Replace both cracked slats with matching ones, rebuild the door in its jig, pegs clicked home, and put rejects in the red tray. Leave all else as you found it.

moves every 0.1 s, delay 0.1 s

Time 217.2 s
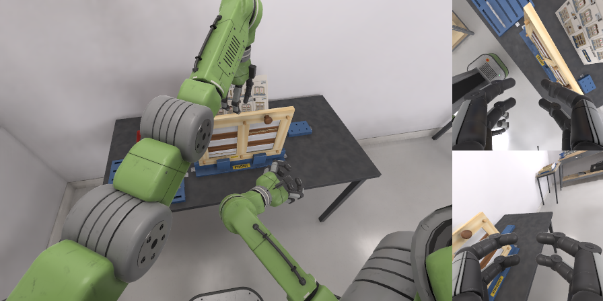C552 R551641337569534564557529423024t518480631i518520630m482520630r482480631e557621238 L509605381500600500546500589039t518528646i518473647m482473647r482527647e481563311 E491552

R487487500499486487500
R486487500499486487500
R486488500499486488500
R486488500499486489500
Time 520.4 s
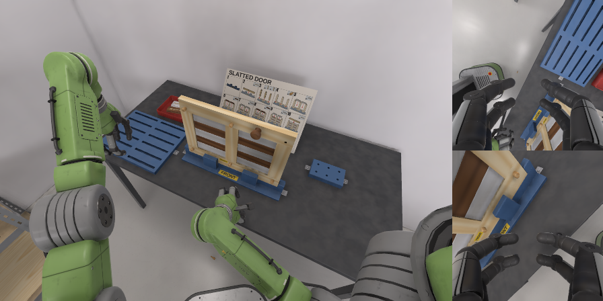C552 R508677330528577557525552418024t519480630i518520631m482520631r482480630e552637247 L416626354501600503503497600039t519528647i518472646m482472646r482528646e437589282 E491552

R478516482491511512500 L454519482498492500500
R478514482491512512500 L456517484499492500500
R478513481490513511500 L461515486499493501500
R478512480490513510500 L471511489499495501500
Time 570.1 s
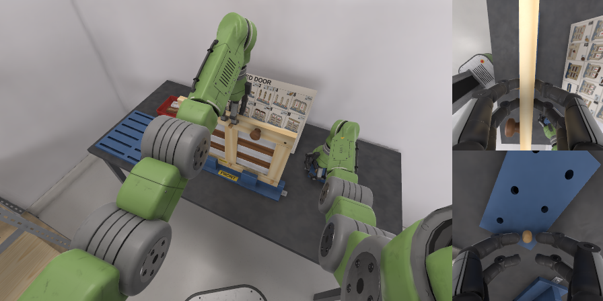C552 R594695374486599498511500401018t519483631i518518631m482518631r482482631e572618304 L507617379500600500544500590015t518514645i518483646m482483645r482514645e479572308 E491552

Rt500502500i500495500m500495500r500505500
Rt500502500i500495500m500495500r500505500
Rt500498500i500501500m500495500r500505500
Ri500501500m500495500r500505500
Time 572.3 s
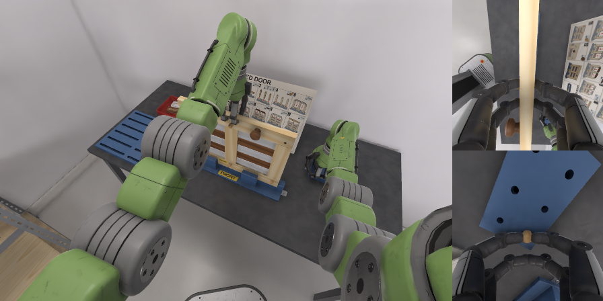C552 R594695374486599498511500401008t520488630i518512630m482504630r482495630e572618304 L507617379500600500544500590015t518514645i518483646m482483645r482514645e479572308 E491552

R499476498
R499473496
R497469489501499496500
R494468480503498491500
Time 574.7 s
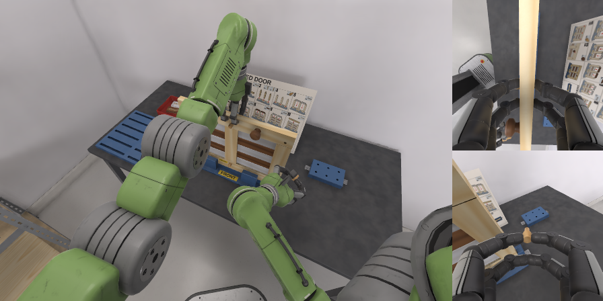C552 R552645334563551559562513423007t519488631i518512631m482504630r482495630e557634238 L507617379500600500544500590015t518514645i518483646m482483645r482514645e480571309 E491552

R484484501507487489500
R484484501508487489500
R485484502508487489500
R486484504507487489500
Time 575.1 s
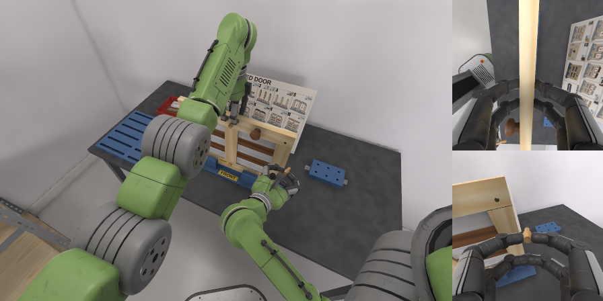C552 R545637335557534575577509437008t519488631i518512631m482504630r482495630e562634235 L507617379500600500544500590015t518514645i518483646m482483645r482514645e480571309 E491552

R491485509507487489500
R495486516507488490500
R501490521505492493500
R506494522503496497500
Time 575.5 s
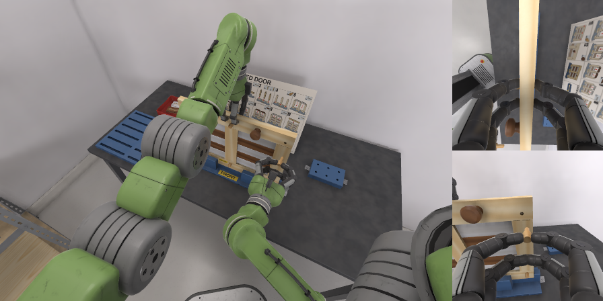C552 R540631340546518587588501453008t519488631i518512631m482504630r482495630e565634232 L507617379500600500544500590015t518514645i518483646m482483645r482514645e479571309 E491552

R508498520
R508500515
R505499508
Lt501469481r501459474
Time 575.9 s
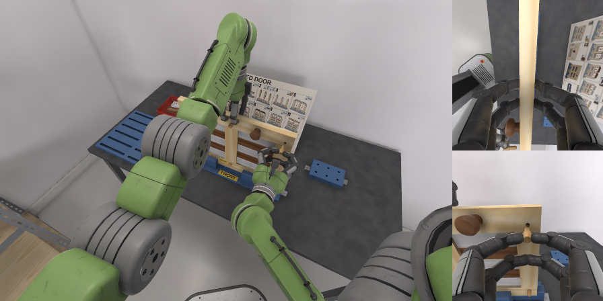C552 R543630349544514589590500456008t519488631i518512631m482504630r482495630e561635232 L507617379500600500544500590015t518514645i518483646m482483645r482514645e480571309 E491552

hold
hold
hold
hold
R500500501
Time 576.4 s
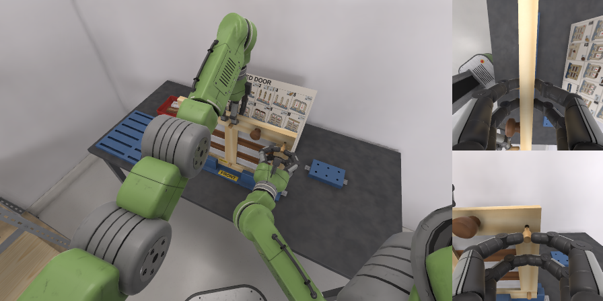C552 R544629350543514589590500456008t519488631i518512631m482504630r482495630e560635232 L507617379500600500544500590015t519514645i518483646m482483645r482514646e479572309 E491552

R501500503
R502500507
R504500509
R504499510
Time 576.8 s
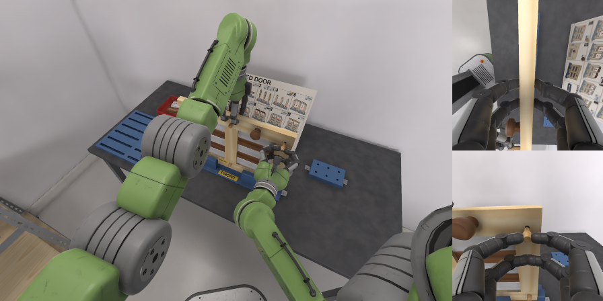C552 R545630352543514589590500456008t519488631i518512631m482504630r482495630e559636233 L507617379500600500544500590015t519514645i518483646m482483645r482514646e479571309 E491552

R505500510
R504499509
R504500509
R504500510 Lt499468481i501543472r501458473
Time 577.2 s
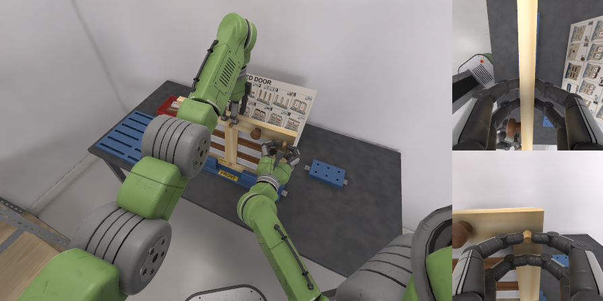C552 R547630356544514589590500456008t519488630i518512631m482504630r482495630e557636234 L507617379500600500544500590015t519514645i518484645m482484645r482515646e480572309 E491552

R505500510
R503500507 Li501542473m501541471r501457473
R502500504 Li500542471m500540472r500455469
R500500499
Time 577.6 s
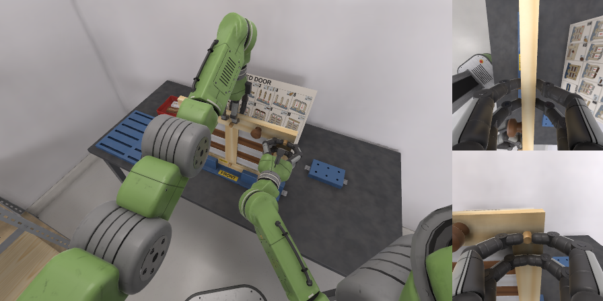C552 R548630358543513589590500456008t519488629i518512630m482504630r482495630e556637235 L507617380500600500544499590015t518516646i518485645m482486645r482517647e480571309 E491552

R497500494499500500500
R495500491
R494499489
R496499492 Lt501467481m500542472r500457471
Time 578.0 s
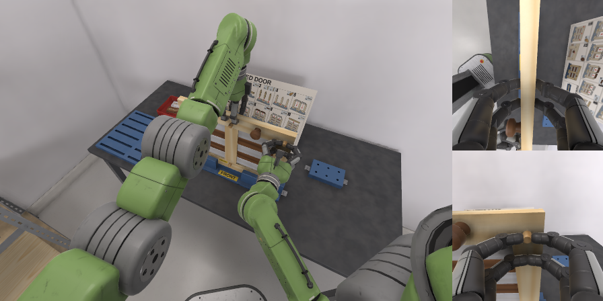C552 R547630356543514589590500456008t519488630i518512630m482504630r482495630e556636234 L507618379500600500544500590015t518516646i518485645m482485645r482516646e479572309 E491552

hold
hold
R499500500 Lm500543471
R500500502t500515489i500477484m500478483r500523483
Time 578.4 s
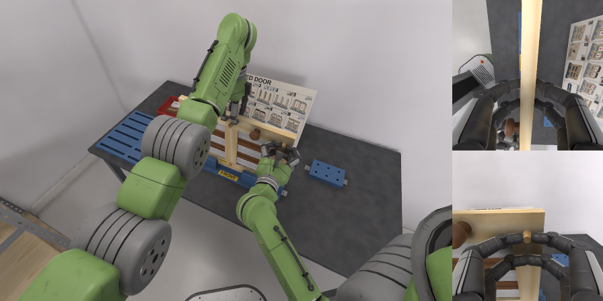C552 R546630355544514589590500456008t519488631i518512631m482504630r482495630e557636234 L507617379500600500544500590015t519515646i518485645m482484645r482515646e479572309 E491552

R500500502t500505497i500491496m500491495r500509495
Rt500499500i500500501m500499500r500501500
Rt500498500i500501500m500501500r500499500
Rt500498500i500502500m500501500r500499500
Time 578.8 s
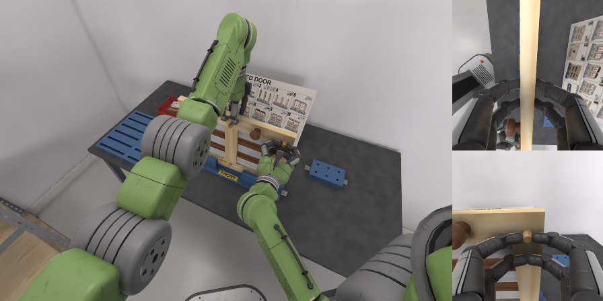C552 R547630356544514589590500456010t519487631i518513632m482506631r482494631e557636234 L507617379500600500544500590015t519515646i518484645m482484645r482515646e479572309 E491552

Rt500498500i500502499m500502499r500498499
Rt500495500i500505499m500506499r500494499
Rt500492500i500510499m500513499r500488499
Rt500495500i500508500m500512500
Ri500503500
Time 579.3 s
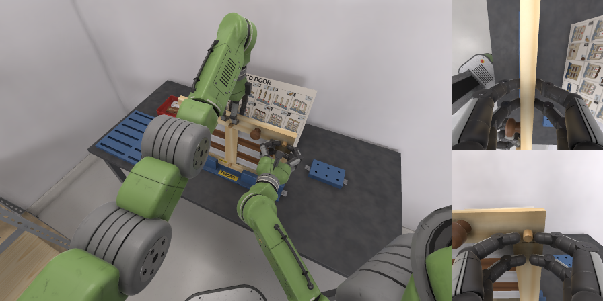C552 R547630356543514589590500456021t519481631i518518631m482512630r482488630e557636234 L507617379500600500544500590015t519515646i518484645m482484645r482515646e480571309 E491552

Rt500501500i500498500
hold
hold
hold
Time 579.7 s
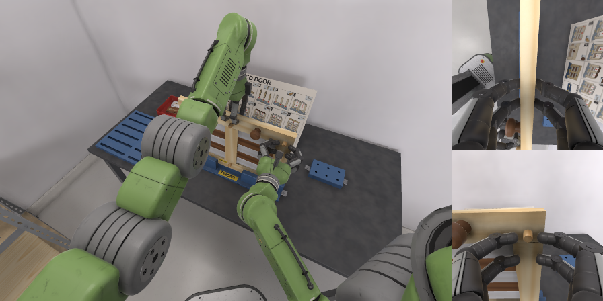C552 R547630356543514589590500456024t519480631i518520631m482520630r482480630e557636234 L507617379500600500544500590015t519515646i518484645m482484645r482515646e480571309 E491552

Lt500483492i500524489m500525488r500476489
Lt501500500i500501500m500501500r500499500
Lt500501500i500499500m500499500r500501500
Lt500501500i500499500m500499500r500501500
Lt500501499i500499499m500499499r500501499
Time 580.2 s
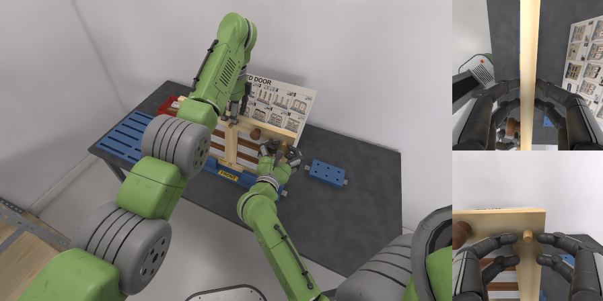C552 R547630356543514589590500456024t519480631i518520630m482520630r482480630e557636234 L507617379500600500544500590019t519518646i518482646m482482646r482518647e479571309 E491552

Lt500502499i500499499m500499499r500502499
Lt500509500i500491500m500491500r500509500
Lt500511501i500490501m500489501r500511501
Lt499508501m500492501
Lr500504500
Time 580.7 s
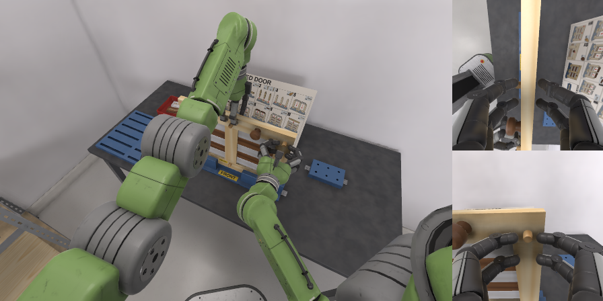C552 R547630356543514589590500456024t519480631i518520630m482520630r482480630e557636234 L507617379500600500544500590034t519525646i518475646m482475646r482525646e479571309 E491552

Lm500499500
hold
R496499494 L499495498m500499500
R491499487 L499487498
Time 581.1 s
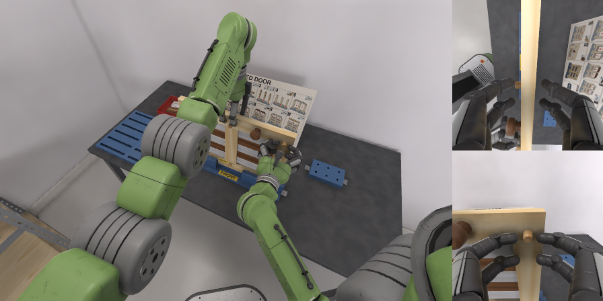C552 R546630356543514589590500456024t519480631i518520630m482520630r482480630e557636234 L507617379500600500544500590041t518529647i518472647m482472646r482528647e479571309 E491552

R484499478 L497479498
R478499469 L493474498501500502500
R474499465 L484474498503500505500
R473499464 L472480498504500509500
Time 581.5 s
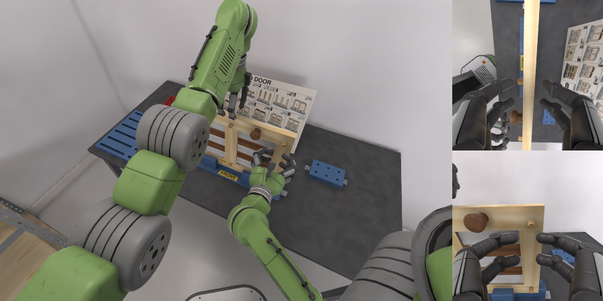C552 R539630346543514589590500456024t519480631i518520630m482520630r482480630e561635233 L505608379498600501544500590041t518529647i518472647m482471646r482528647e479566309 E491552

R476499468 L465486499505500511500e493499493
R482499476e507497510 L464488499505500511500e493504493
R489499486e502498507 L469490499504500510500e495506494
R495500494e500499503 L476493499503500508500
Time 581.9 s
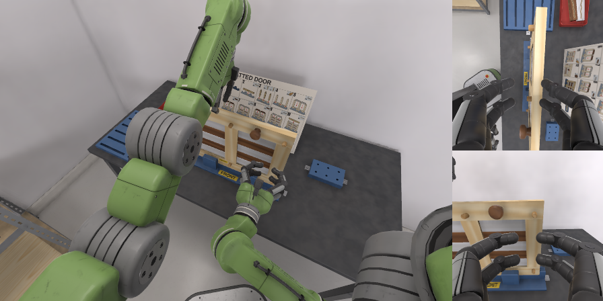C552 R531630334543514589590500457024t519480631i518520630m482520630r482480630e567634237 L492602379484598508544500590041t518529647i518472647m482471646r482528647e477565306 E491552

R498500498e499501501 L486497498502500505500
R499499499e499500500 L494497498
Re500500500
L499499499
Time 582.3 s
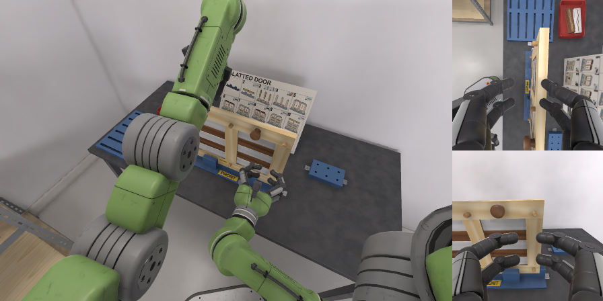C552 R530630334543514589590500456024t519480631i518520630m482520630r482480630e567634238 L487601379478597511544500590041t518529647i518472647m482471646r482528647e475566304 E491552

hold
hold
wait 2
L499501499
hold
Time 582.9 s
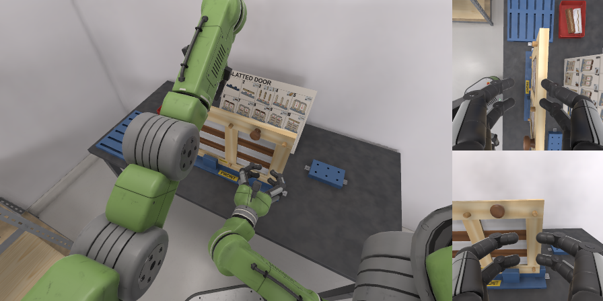C552 R530630334543514589590500456024t519480631i518520630m482520630r482480630e567634238 L487601379478597511544500590041t518529647i518472647m482471646r482528647e475566304 E491552

hold
hold
hold
hold
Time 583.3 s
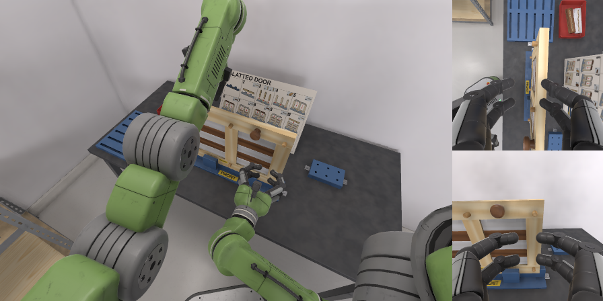C552 R530630334543514589590500456024t519480631i518520630m482520630r482480630e567634238 L486602380478597511544500590041t518529647i518472647m482471646r482528647e475566304 E491552

hold
hold
hold
hold
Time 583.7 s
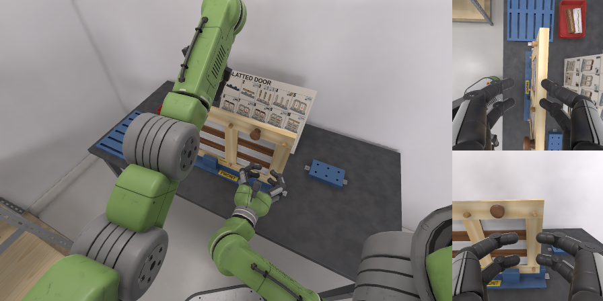C552 R530630334543514589590500456024t519480631i518520630m482520630r482480630e567634238 L486602380478597511544500590041t518529647i518472647m482471646r482528647e475566304 E491552

hold
hold
hold
hold
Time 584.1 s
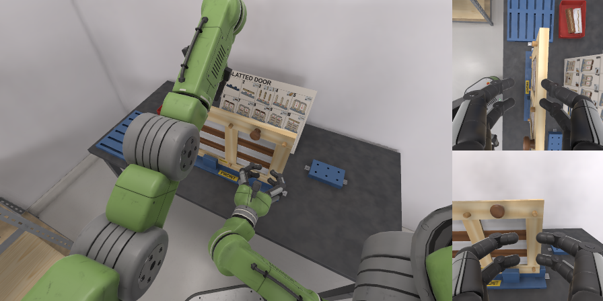C552 R530630334543514589590500456024t519480631i518520630m482520630r482480630e567634238 L486602380478597511544500590041t518529647i518472647m482471646r482528647e475566304 E491552

done
